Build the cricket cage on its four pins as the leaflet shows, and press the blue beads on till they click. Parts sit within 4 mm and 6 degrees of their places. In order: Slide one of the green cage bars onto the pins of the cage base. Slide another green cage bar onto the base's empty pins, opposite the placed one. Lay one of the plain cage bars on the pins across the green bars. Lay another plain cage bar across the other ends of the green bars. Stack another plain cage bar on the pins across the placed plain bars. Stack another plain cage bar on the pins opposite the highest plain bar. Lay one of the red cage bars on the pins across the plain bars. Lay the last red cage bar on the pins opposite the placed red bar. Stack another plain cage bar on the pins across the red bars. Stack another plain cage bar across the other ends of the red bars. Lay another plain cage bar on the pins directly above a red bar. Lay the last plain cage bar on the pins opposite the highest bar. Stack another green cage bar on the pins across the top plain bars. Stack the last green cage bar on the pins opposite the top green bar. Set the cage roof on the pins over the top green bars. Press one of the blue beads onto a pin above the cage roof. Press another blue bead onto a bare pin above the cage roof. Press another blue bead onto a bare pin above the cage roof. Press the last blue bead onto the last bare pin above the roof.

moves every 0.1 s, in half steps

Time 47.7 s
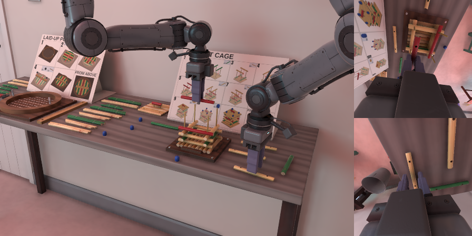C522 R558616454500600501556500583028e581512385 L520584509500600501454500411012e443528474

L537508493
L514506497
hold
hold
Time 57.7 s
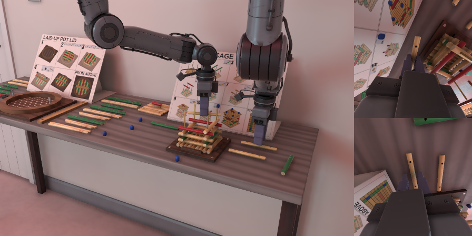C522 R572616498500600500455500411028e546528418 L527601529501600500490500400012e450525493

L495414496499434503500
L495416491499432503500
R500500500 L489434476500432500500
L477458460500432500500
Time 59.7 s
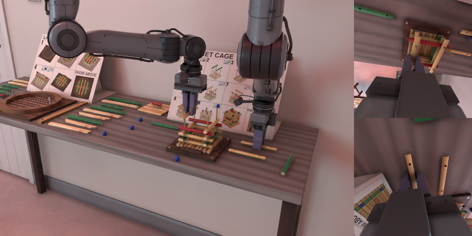C522 R572621498500600500455500411022e546528419 L513594503500600500589500455012e429528472

L500546500
L500530500
L500514500502500499512
hold
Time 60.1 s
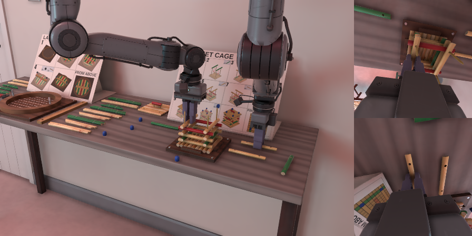C522 R572621498500600500455500411012e546528419 L513601503500600500589500455012e430528473

L500502500
hold
hold
hold
R500486500 L500488500
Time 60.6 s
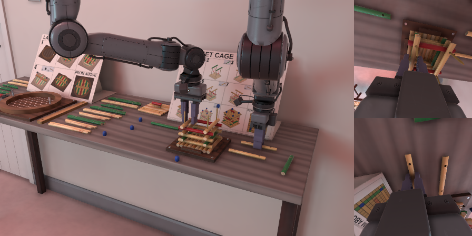C522 R572621498500600500455500411012e546528419 L513601503500600500589500455024e430528473

R498468501 L499474503
R486444503 L488458511
R469424506 L474448526
R445418513 L456450543
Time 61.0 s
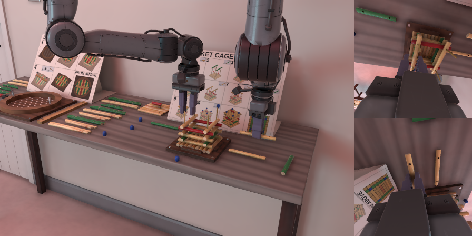C522 R570611498500600500455500411012e544528415 L512594505500600500589500455024e427528472

R429418517 L442462556
R423416518 L434494562
R419420516 L433524565
R411436518 L437540563
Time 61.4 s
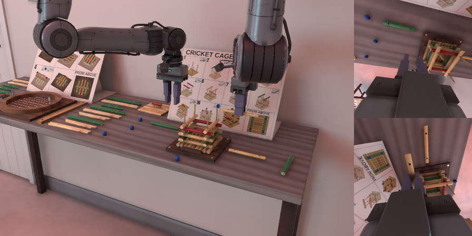C522 R552590502500600500455500411012e544528412 L497590520500600500589500455024e424527466

R403454523 L439546562
R403476523 L445544556
R411492520 L454542544
R436504513 L475534525
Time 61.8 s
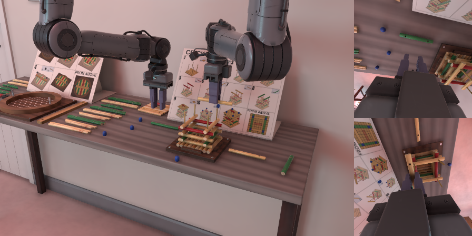C522 R531584507500600500455500411012e546528418 L485600532500600500589500455024e425527465

R464508506 L492524509
R488506502 L501514502
L500504500
R498500501500498500500
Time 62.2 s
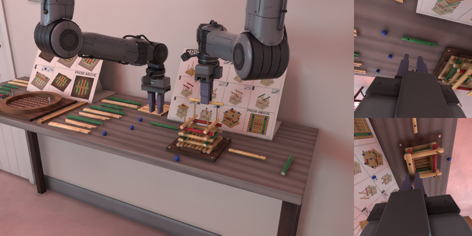C522 R527585508500600500455500411012e545528419 L484604533500600500589500455024e426527466

hold
R500502500
R500504500
R498508501
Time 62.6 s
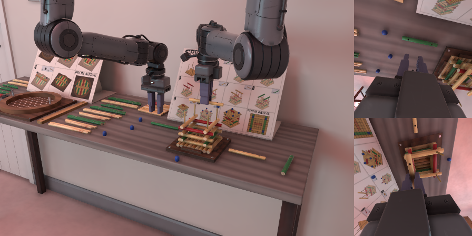C522 R527586508500600500456500410012e545528419 L484603533500600500589500455024e426527466

R498516501
R500526500
R502546499
R500560500
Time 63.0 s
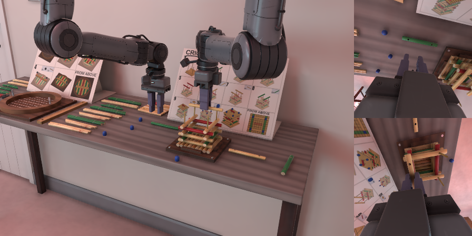C522 R527592508500600500456500410012e544528420 L484603533500600500589500455024e426527466

R500546500
R500520500500500500512
hold
hold
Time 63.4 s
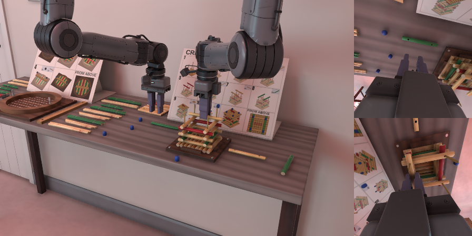C522 R526598508500600499455500410012e542528421 L484603533500600500589500455024e426527466

hold
hold
hold
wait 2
R500492500 L500490500
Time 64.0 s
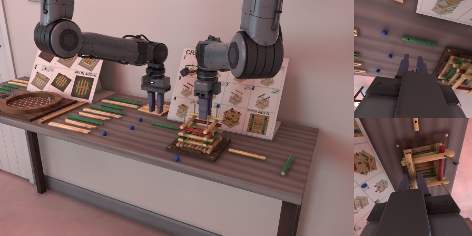C522 R526598508500600499455500410024e542528421 L484603533500600500589500455024e426527466

R500478500 L501478502500498500504
R500460500 L504482503500484500500
R505446497500500500504 L506492503500470500500
R526448481 L510500506500454500500
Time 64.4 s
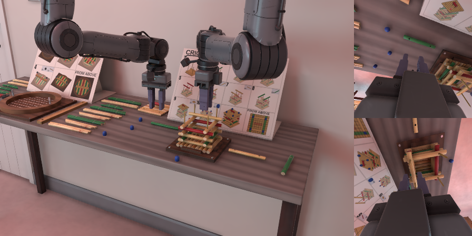C522 R527588507500600500456500410024e544528419 L484600533500600500596500471028e426527466

R548460464 L510508506500442500500
R564480450 L512516505500438500500
R570500445500502500500e493494435 L510520506500438500500
R567524448 L511520508500438500500
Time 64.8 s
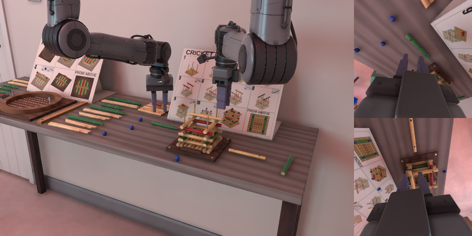C522 R542586496500600500455500411028e545527408 L487604535500600500598500518028e430528467

R560544452 L511520508500436500500
R552560462500502500500 L511520508500436500500
R545572466 L511520508500438500500
R541576468 L511520508500438500500
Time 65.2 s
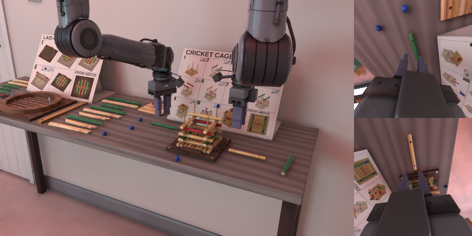C522 R553600488499600500454499411028e541526400 L489608537500600500578500562028e438528467

R540574469 L510520506500438500500
R532568475 L510520506501444502500
R524558482 L507522505501452502500
R513540490502502499500 L503526505500472500500
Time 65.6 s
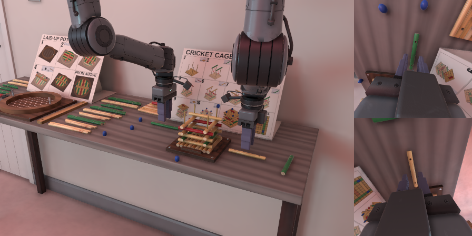C522 R559614483500600500454500411028e540526400 L491613538500600500548500588028e447527468

R504524495 L502524503
R498512501 L500516500
hold
hold
hold
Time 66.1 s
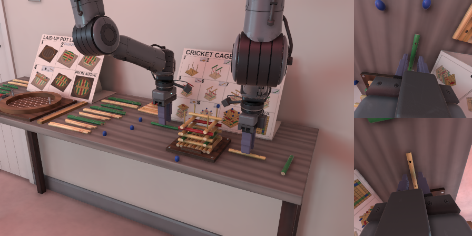C522 R559616483500600500453500412028e540526401 L491616538500600500547500588028e449527469

R500512500
R500522500
R500520500
R500514500
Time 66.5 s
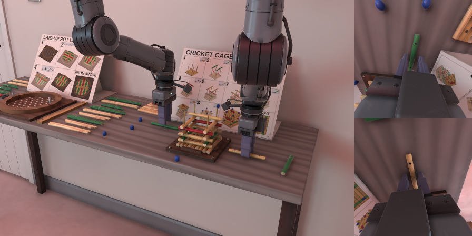C522 R559619483500600500453500412028e540526403 L491616538500600500547500588028e449527468

R500508500
hold
hold
R499500498500500500472
hold
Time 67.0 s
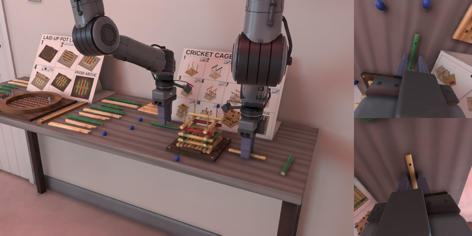C522 R559620483500600500453500412028e540527403 L491616538500600500547500588028e449527468

R500500500
hold
hold
hold
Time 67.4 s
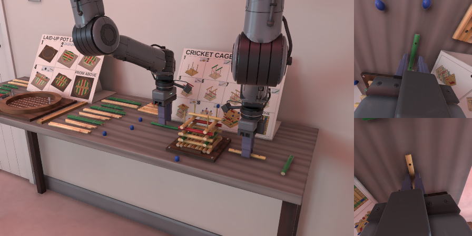C522 R559621483500600500453500412012e540527403 L491616538500600500547500588028e449527468

hold
hold
R500486500
R498470501
R491446500
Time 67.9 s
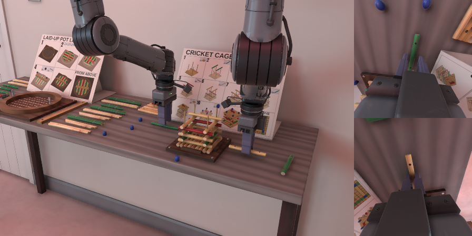C522 R559616483500600500453500412012e540526402 L491616538500600500547500588028e449527468

R481424504
R463414507497498499500
R444412511
R431416511
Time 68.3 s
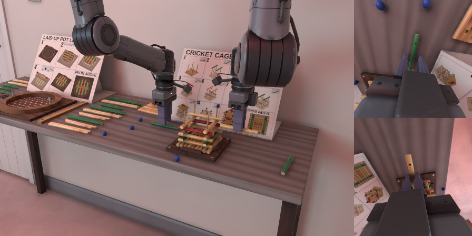C522 R549597485500600500454500411012e542525396 L491616538500600500547500588028e449527468

R422424512500498500500
R411438518
R405454519
R406474516499498503500e511506535
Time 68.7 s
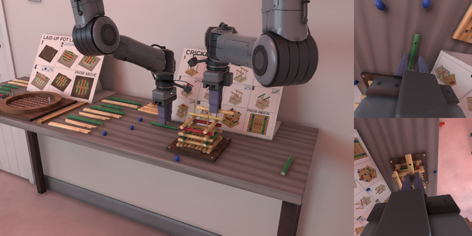C522 R530584488501600500455500411012e551526399 L492616538500600500547500588028e449527468

R413492512e496506534
R437504510e495506528
R465508508e495504516
R488506502e496502505
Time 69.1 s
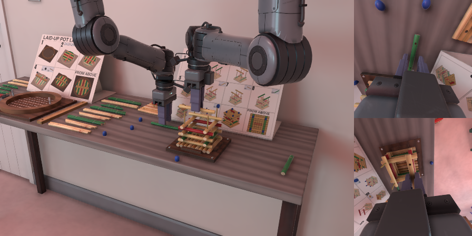C522 R518585490500600500455500410012e550527406 L491616538500600500547500588028e449526469

Re498500501
hold
hold
R500504500 L500512500
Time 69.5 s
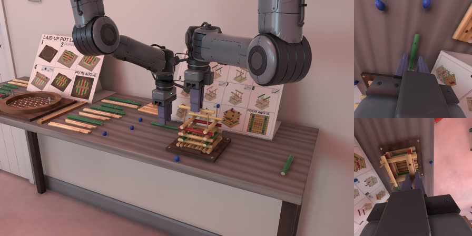C522 R518585490500600500455500410012e550527406 L491616538500600500547500588028e449526468

R500508500 L500522500
R500516500 L500520500500498500500
R500526500 L500514500502498499472e496502505
R500546500
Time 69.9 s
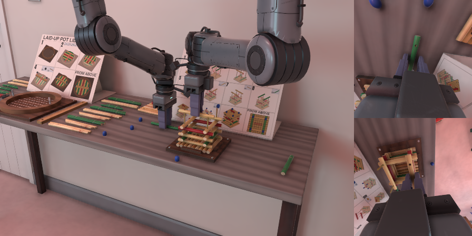C522 R518590490500600500455500410012e549527406 L491620538500600500547500588027e450526469

R498560501 L497502499
R500544500
R503520501502500499512
hold
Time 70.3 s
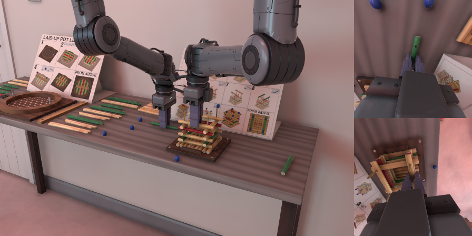C522 R518598490500600500456500410012e547527406 L491620538500600500547499589012e450526469

hold
hold
hold
hold
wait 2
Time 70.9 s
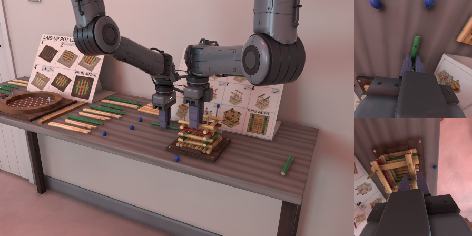C522 R518598490500600500456500410024e547527406 L491620538500600500547499588012e450526469

R500486500 L500488500
R502468499500498500504 L500474500500502500500
R516446496500494500500 L503452496498508501500
R534436490500486500500 L507434492498518501500
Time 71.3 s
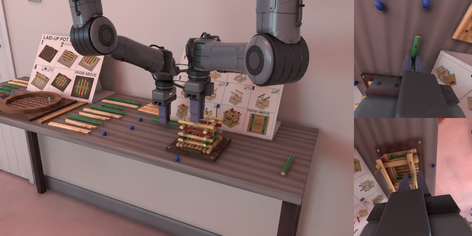C522 R519591490500600500457500410024e549527405 L492614538500600500549500587012e447527468

R563454478500464500500 L511428482500536500500
R588480469498444501500 L513426474500554500500
R601506464497436499500 L516428468498562501500
R605526466499434498500 L519430469498562501500
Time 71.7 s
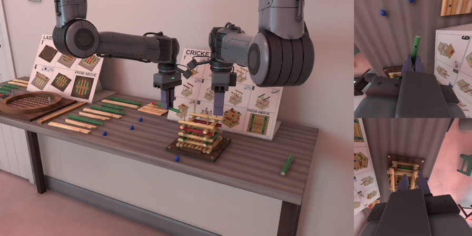C522 R537586484500600500493500400028e546524394 L495598533500600501577499564012e435528469

R606542468500434500500 L523440467498562501500
R602552465500436500500 L526450460500564500500
R598554466500436500500e489502504 L531460453500564500500
R599554467501436497500e513504511 L534472446498562501500
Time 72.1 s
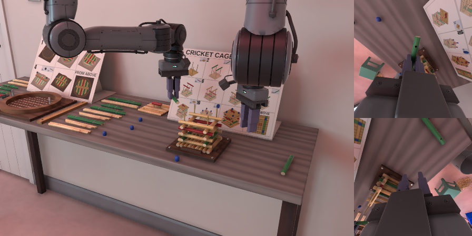C522 R557595477500600500536500407028e539523391 L499587525500600501596500527012e427528473

R601554468502436499500e530506513 L541484442498562501500
R597556468500436500500e549504514 L542492435500560500500
R589552471500440500500e568500510 L542496435499558498500
R578548475500448500500 L539500439499556498500
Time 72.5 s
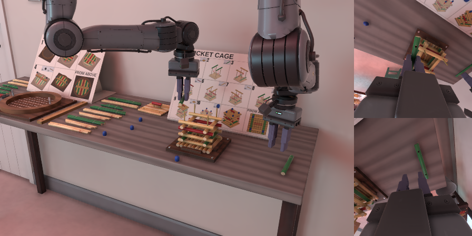C522 R578607470500600500576500435028e549524394 L508584512500600501598500480012e427528474

R548542484499470498500 L529506454500540500500
R519534494 L516508475500522500500
R500520500500498500500 L504506491
hold
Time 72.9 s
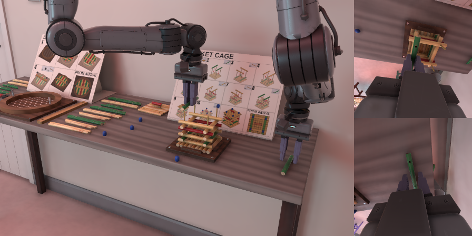C522 R587616467500600500587500451028e558523395 L513585503500600501590500456012e428528474

L503500501500500500500
L501500502
R500502500
R498512501 L498504501
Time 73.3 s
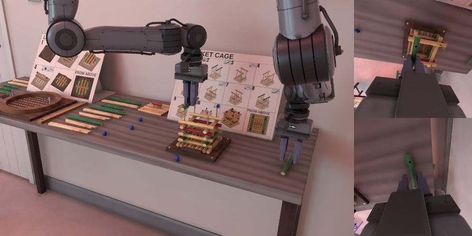C522 R587616467500600500587500451028e558523394 L514585503500600501590500455012e428528474

R498520501500502500500 L498508501
R498520501 L498516501
R499516498500500500472 L499524498
L499536498
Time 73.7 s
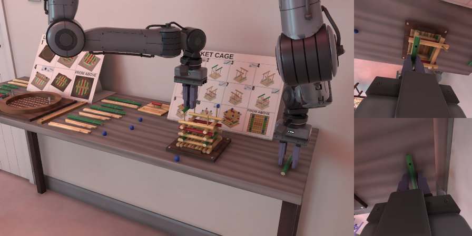C522 R587620467500600500587500450028e559523395 L513589504500600500590500456012e428528473

L500542500
L500532500
L500514500500500500512
L500504500
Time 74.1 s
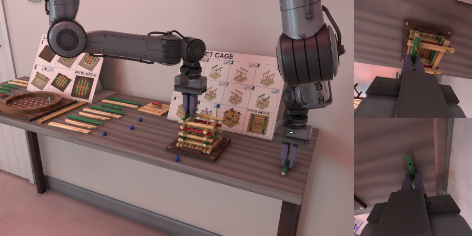C522 R587620467500600500587500450012e560523395 L513595503500600500590500456012e429528472

hold
hold
L500500500
hold
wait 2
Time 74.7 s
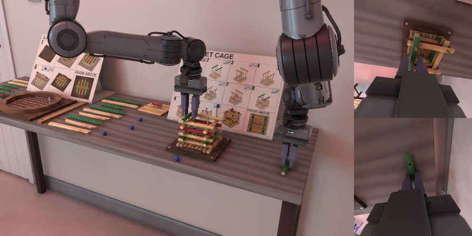C522 R587620467500600500587500450012e560523395 L513595504500600500590500456024e429528472

R500492500 L500486500
R500480500 L499470503500502500506
R493464504 L492456518500510500500
R484450509 L484448541500522500500
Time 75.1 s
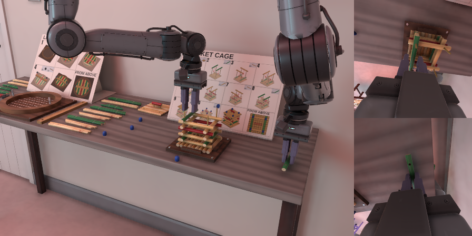C522 R587616467500600500587500450012e557523394 L513589505500600500588500453028e428528473

R464446518 L471464571498538501500
R447446528500498500500 L462488592498552501500
R434450533 L458504601500558500500
R429454533498498501500 L459514603502560499500
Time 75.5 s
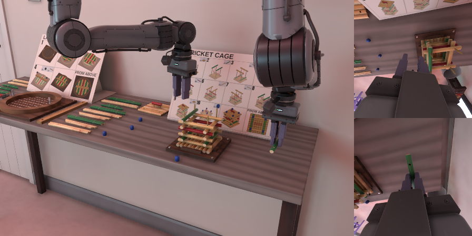C522 R576604473500600500587500451012e548524394 L505585524500600499566500424030e431528471

R430454535 L461524602502560499500
R429454537500496500500 L460530600501558502500
R430456535 L460534600501558502500
R430456535 L460536600500558500500
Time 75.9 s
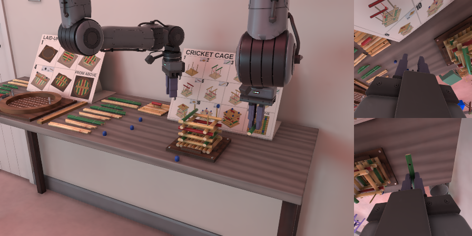C522 R560594480501600500588499453012e541525397 L496592546500600500525500403030e438528479

R428456536501498502500 L461536598502558499500
R428458536 L461536598502558499500
R425470538500498500500 L461536598500558500500
R425482538 L463536597500558500500
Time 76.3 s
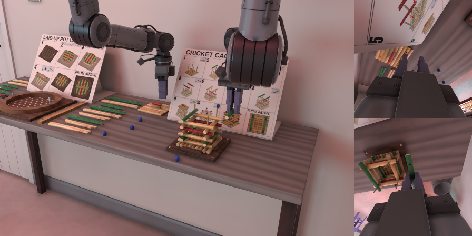C522 R546585487500600500589500454012e538526401 L489599565500600499486499401030e439525497

R434492533498498501500 L464534591502554499500
R444498527 L469534575502546499500
R464504518501498502500 L480532546500528500500
R483510507 L492528518500510500500
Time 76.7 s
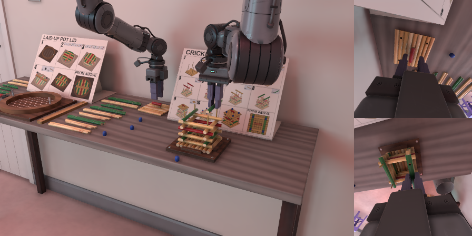C522 R532584495500600500589500455012e540527407 L481608584500600499449500414030e439517517

R496506500500500500500 L498518501
R497502499 L499506498
hold
hold
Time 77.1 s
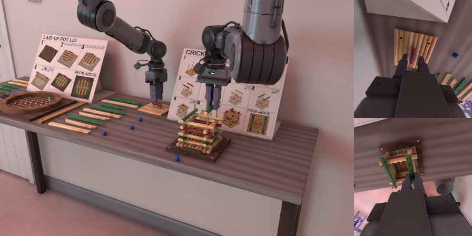C522 R531585495500600500589500455012e541527408 L481610585500600500449500414030e439516518

hold
L500500500
R500502500 L501510502
R499506498 L501526502
R500512500 L502530499
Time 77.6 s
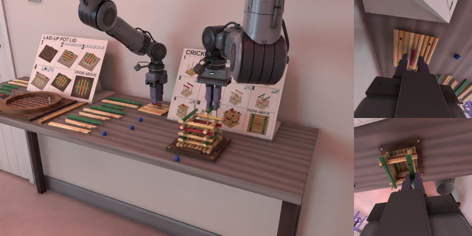C522 R531586495500600500589500455012e541527408 L481613585500600500449500414030e440515519

R500518500 L500522500
R502528499 L500512500503500501470
R500542500 L501504502
R500540500 L500502500500500500500
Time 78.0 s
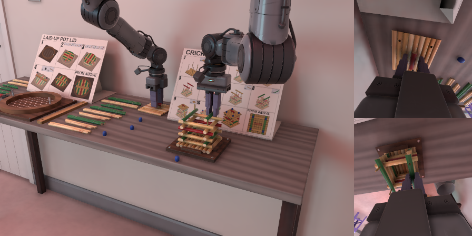C522 R531592494500600500589500455012e546527409 L481616584500600501449500414030e442514520

R502522499
R500508500501500502512
hold
hold
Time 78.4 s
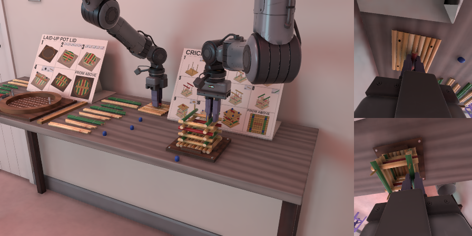C522 R531595494500600500590500455012e548527409 L481616585500600500449500414012e442514520

hold
hold
hold
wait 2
R500496500 L500486500
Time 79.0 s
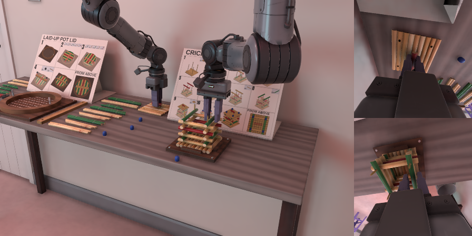C522 R531595494500600500590500455024e548527409 L481616585500600500449500414012e442514520

R500490500 L500468496
R500480500 L496446481
R498472497 L490428462
R492472482 L482422439497498499500
